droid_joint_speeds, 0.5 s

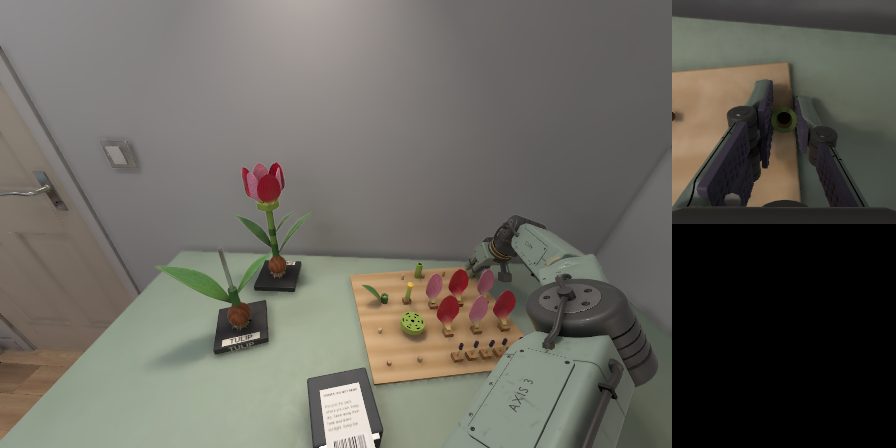R joints 43 104 -127 46 -40 51 152, 959 -267 35, 44 11 -89, 26 -97 0, 17. Torso joints 618. Base. Head 14 31. Camera 243 22 590, 83 21 -52, 24 -97 0

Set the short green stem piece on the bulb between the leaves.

[0.02, 0.09, 0.03, 0.03, 0.02, 0.06, 0.01, 0.88, 0.000, 0.000, 0.000, 0.000, 0.00, 0.00]
